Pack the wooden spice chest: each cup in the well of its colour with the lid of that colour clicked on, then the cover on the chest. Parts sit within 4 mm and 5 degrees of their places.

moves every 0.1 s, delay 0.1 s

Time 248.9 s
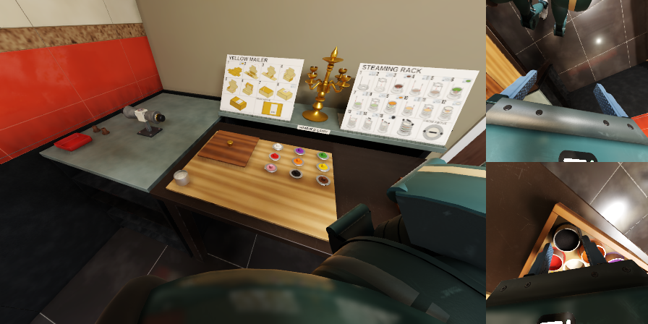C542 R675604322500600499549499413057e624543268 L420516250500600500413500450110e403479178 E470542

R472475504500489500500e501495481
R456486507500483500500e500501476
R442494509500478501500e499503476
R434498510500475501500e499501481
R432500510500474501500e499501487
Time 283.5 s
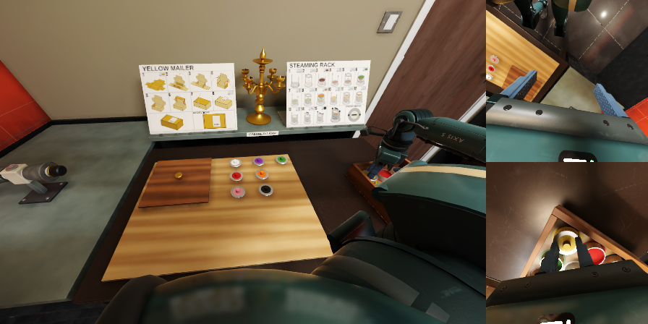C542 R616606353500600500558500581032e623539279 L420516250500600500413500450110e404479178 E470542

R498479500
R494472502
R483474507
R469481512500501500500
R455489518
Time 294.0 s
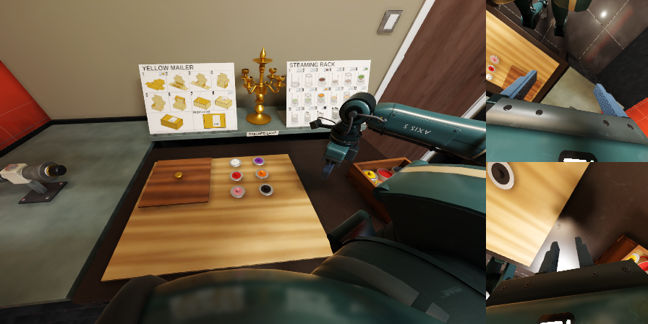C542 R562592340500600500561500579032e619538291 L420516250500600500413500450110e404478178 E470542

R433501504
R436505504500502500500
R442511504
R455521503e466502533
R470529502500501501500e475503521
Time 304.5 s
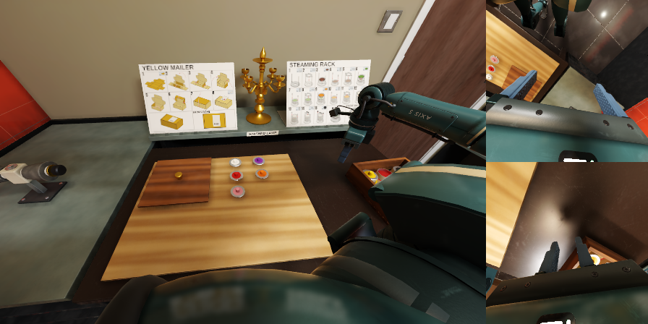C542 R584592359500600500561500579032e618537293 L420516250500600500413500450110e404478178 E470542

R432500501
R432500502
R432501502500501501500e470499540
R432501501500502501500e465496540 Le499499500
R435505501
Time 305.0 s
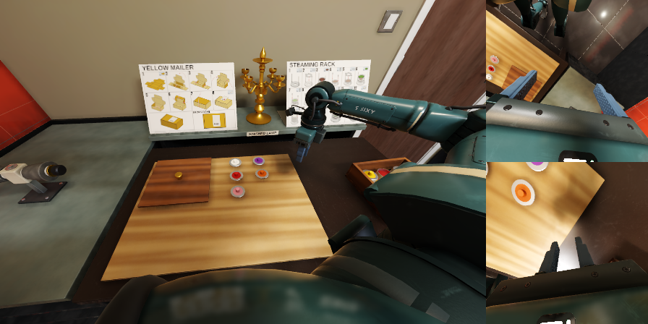C542 R548592359501600500562500578032e606537312 L421516250500600500413500450110e404478178 E470542

R440510501
R453521500500501500500
R469529501
R484529501
R494523501500500501500
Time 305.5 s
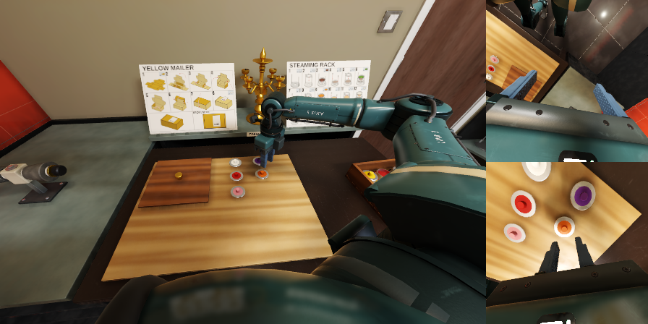C542 R520601360501600500564500577032e588539328 L420516250500600500413500450110e404478178 E470542

R499514500
hold
hold
hold
hold
hold
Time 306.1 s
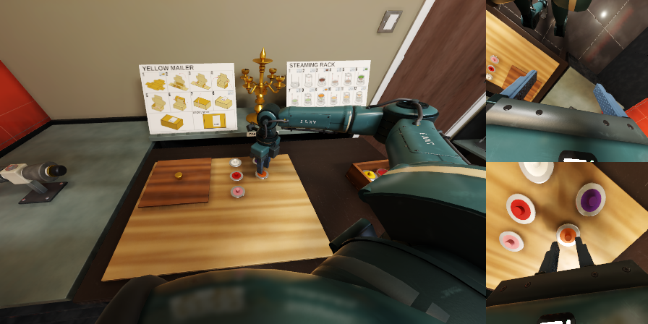C542 R519607360500600500564500577032e586541329 L420516250500600500413500450110e404478178 E470542

hold
hold
R501500500
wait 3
R499504501
R499509502
R499513502
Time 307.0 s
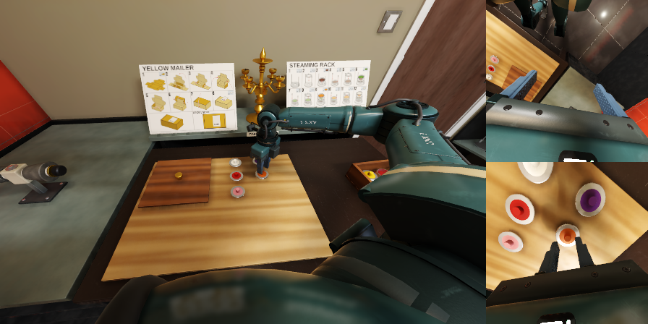C542 R519608360500600500564500577032e586541329 L420516250500600500413500450110e404478178 E470542

R500514502
R500511501
R500506500
hold
hold
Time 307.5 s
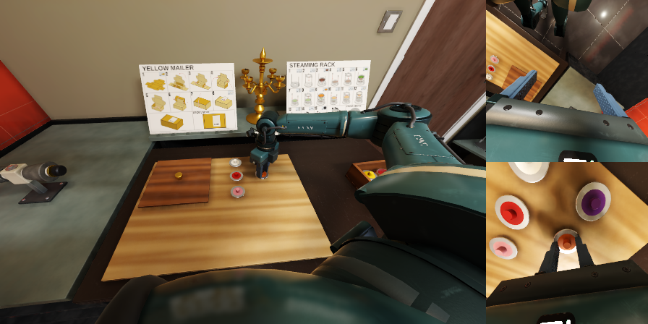C542 R519613360500600500564500577032e585543329 L420516250500600500413500450110e404478178 E470542

R500500500
hold
R500500500500500500468
hold
hold
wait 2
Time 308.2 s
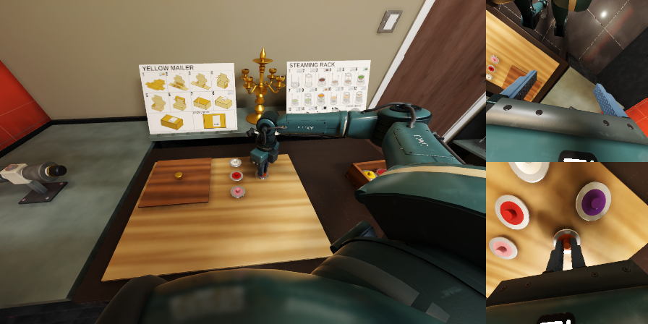C542 R519613360500600500564500577014e585543329 L420516250500600500413500450110e404478178 E470542

hold
R500499500
R500491500
R501481500
R506469499e509486496
R514460497
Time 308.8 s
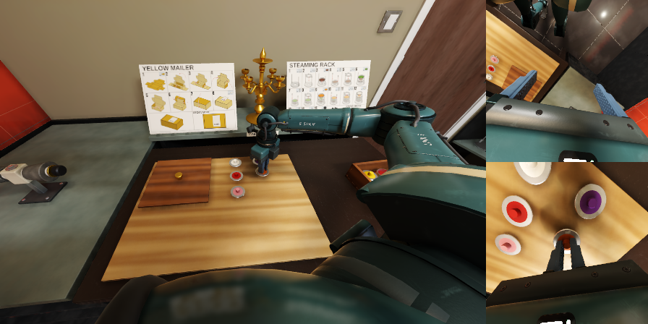C542 R519608360500600500564500577014e586542329 L420516250500600500413500450110e404478178 E470542

R528459496
R542466494500499500500
R556479492
R564489490499499500500
R569496490499499499500
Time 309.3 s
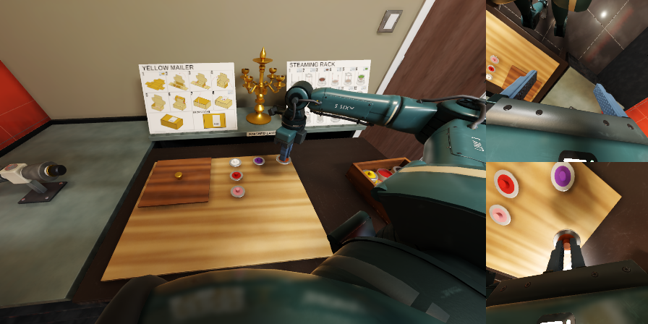C542 R540591358499600500563500577014e600536318 L420516250500600500413500450110e404478178 E470542

R569499490500498499500
R569500490
R569500490
R570500490499499499500e518503455
R569500490e514504459
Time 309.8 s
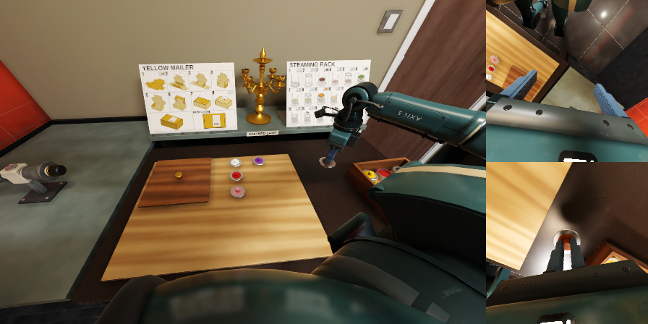C542 R576590353500600500562500579014e618537293 L420516250500600500413500450110e404478178 E470542

R569501490500499500500e511504462
R569501490500498500500e508503466
R569500490e505503474
R568500490
R569500490500499499500
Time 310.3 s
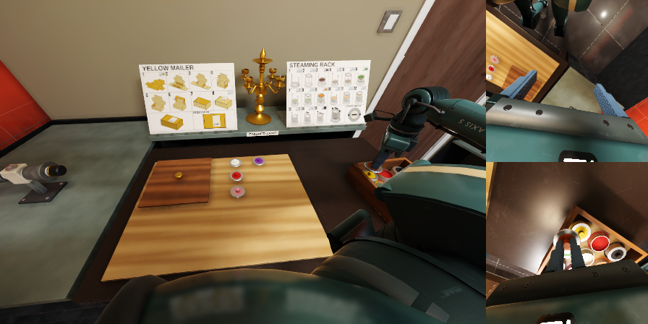C542 R613591347499600499560501580014e624539275 L420516250500600500413500450110e404478178 E470542

R568500490500498499500
R565502490e500502497
R559505492
R545512494501499500500
R529519497
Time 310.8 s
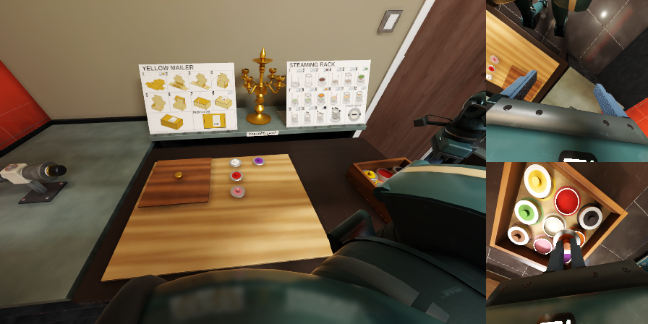C542 R646592343499600499559501581014e624539271 L420516250500600500413500450110e404478178 E470542

R514522499500499499500
R504520501
R500512501
hold
hold
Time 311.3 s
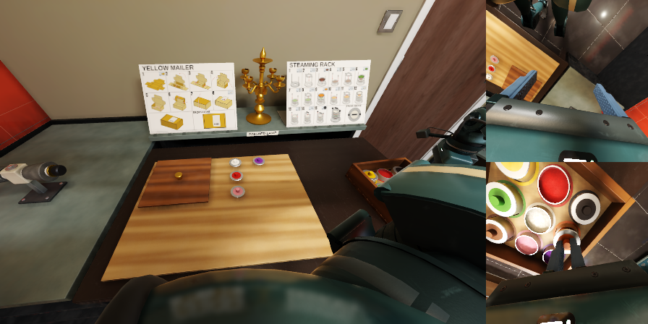C542 R652601342500600499558500582014e624540273 L420516250500600500413500450110e404478178 E470542

hold
R500500500
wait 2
R500503500
R500506499
R500509500
R500511500
R500514500
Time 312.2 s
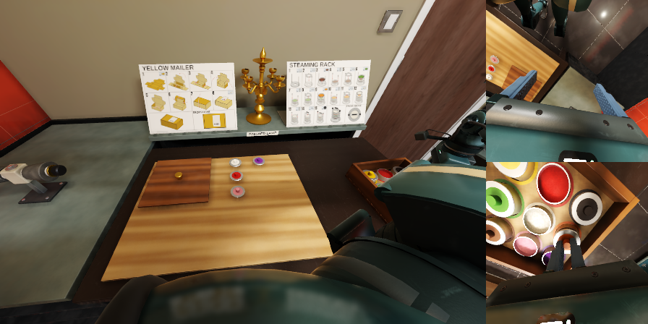C542 R652603342500600500558500582014e624540273 L420516250500600500413500450110e404478178 E470542

R500515500e499506500
R501516500
R501519500
R501518500
R501517500
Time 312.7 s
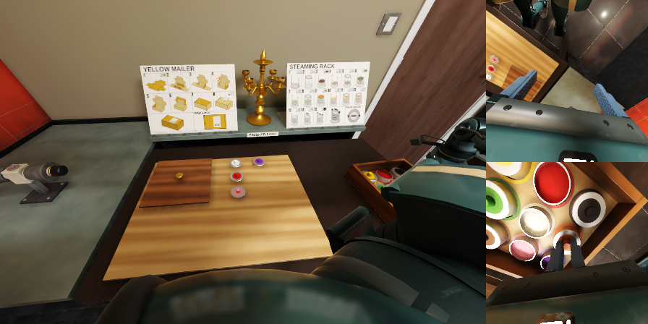C542 R653607343500600500558500582014e625542274 L421517250501600501413501450110e405479179 E470542

R501510500
R501504500
R501503500
hold
hold
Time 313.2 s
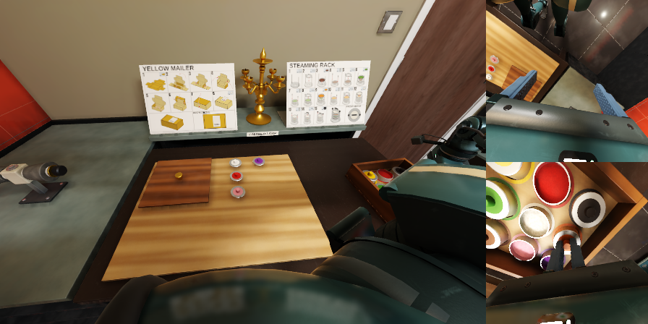C542 R652606342500600500558500582014e624542273 L420516250500600500413500450110e404478178 E470542

hold
R500501500
hold
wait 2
R501501500500500500518
hold
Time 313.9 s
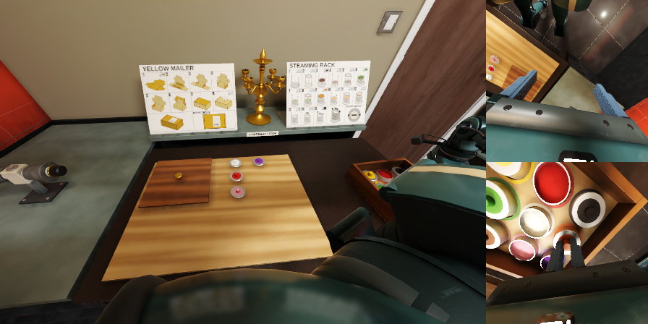C542 R652607342500600500558500582014e624541273 L420516250500600500413500450110e404478178 E470542

R500501500
hold
hold
R500495500
R499488499
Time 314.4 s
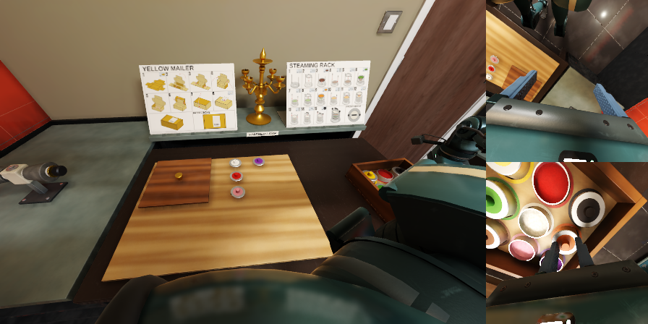C542 R652606342500600500558500582032e624541273 L420516250500600500413500450110e404478178 E470542

R497478500
R493471502
R480474506
R466482510500501500500e500500498
R452490515e500501504
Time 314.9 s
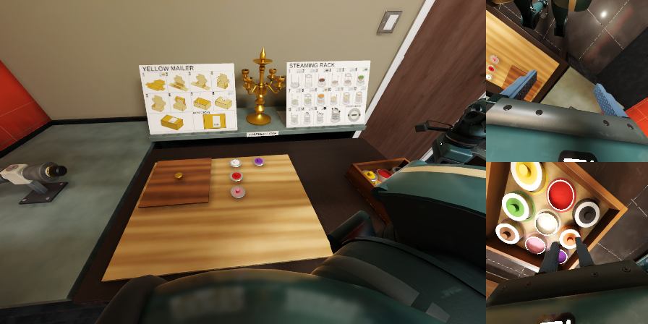C542 R646595343500600500558500582032e624539272 L420516250500600500413500450110e404478178 E470542

R442496518e499500509
R437499519500501500500e498500514
R436500519e497500518
R436500519500501501500e495500524
R436500519499501501500e493499530
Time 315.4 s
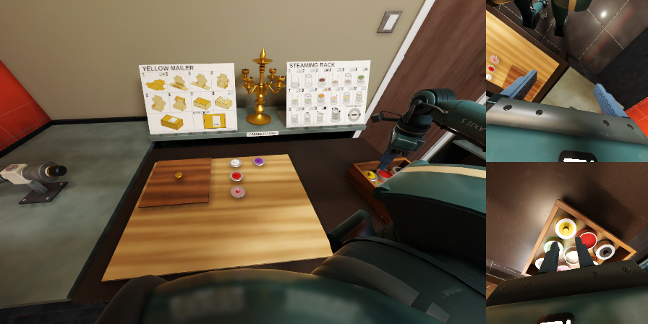C542 R615593353501600500559499581032e623539277 L420516250500600500413500450110e404478178 E470542

R435500520500502501500
R436501519
R436500519
R436500519500501500500
R436499519
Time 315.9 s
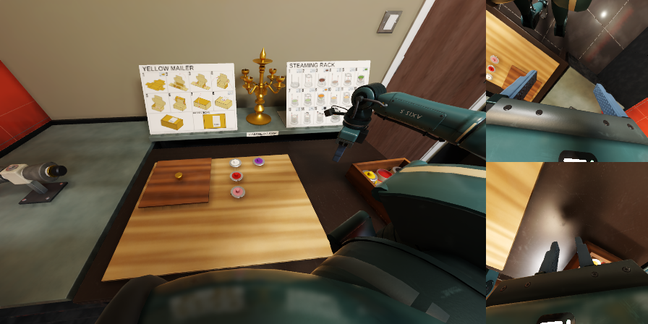C542 R581593362500600500561500579032e618538294 L420516250500600500413500450110e404478178 E470542

R436499519500501500500
R436500519500501501500
R436500519500502501500
R436500519e459495540 Le500500500
R437501519
